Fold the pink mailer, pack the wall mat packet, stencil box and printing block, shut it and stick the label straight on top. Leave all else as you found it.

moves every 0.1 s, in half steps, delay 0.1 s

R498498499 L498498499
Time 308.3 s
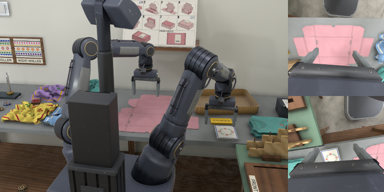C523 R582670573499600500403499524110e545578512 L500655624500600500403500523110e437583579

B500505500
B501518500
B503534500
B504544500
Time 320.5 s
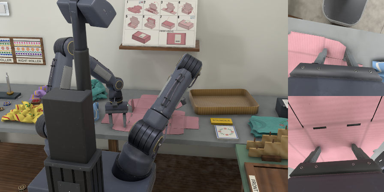C523 R515696639463593506484500401100e544600570 L464696620504599488400505508057e415585592

L508494492500532494500
L506484491504538493500
L506474491506540491500
L509466488509546490500
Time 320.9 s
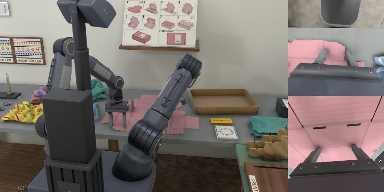C523 R515696639463593506484500401100e544601570 L464694618504599488405507529057e412585591

L514466487511552490500
L519464484512558493500
L523466483512560495500
L530474481511560497500
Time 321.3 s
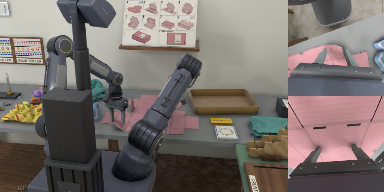C523 R515696639463593506484500401100e544601570 L465687615504600495422507562057e408582587

L532482482510558501500
L537488479507558504500
L541496480505558505500
L543504485503558505500
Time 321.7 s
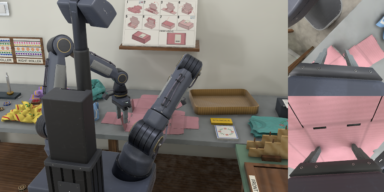C523 R515696639462592506484500401100e544601570 L472684611502600500455501589056e411583587

L540512490499556502500
L539522494500554500500
L536532495500548500500
L530536496500530500500
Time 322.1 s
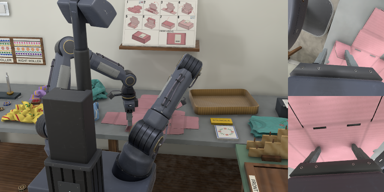C523 R515696639462592506484500401100e544601570 L480687609500600500494500600056e418587592

L523536498498516499500
L515530498
L508520502501502498540
L512500518501504498500
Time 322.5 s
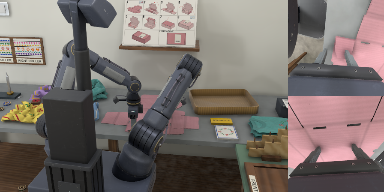C523 R515696639462592506484500401100e544601570 L485694609500600500505500600056e423590595

L512480532500508500500
L483478535500512500500
L449488528500516500500
L431504519
